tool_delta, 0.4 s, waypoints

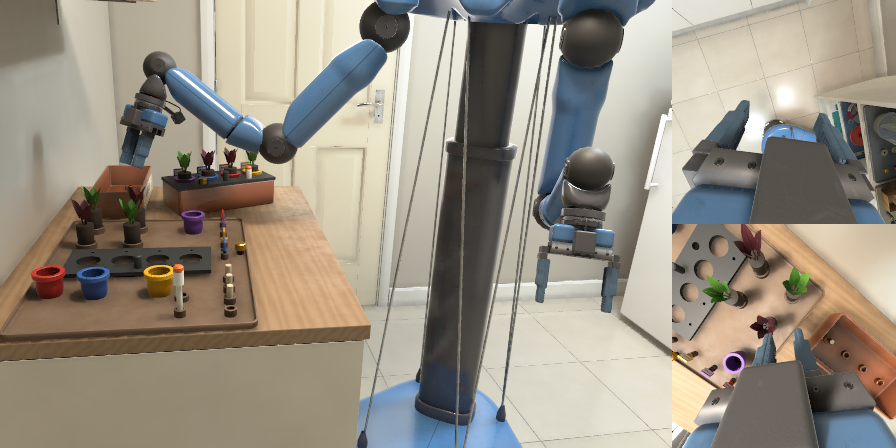R -455 329 1314, -24 92 -30, -86 -6 50, 28. L 420 418 873, -9 93 -36, -97 1 25, 94. Base. Camera 495, 2 33 94, 100 -5 0

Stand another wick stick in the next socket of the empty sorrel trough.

R557357519500508501500 L500500500500500500500 B500500500
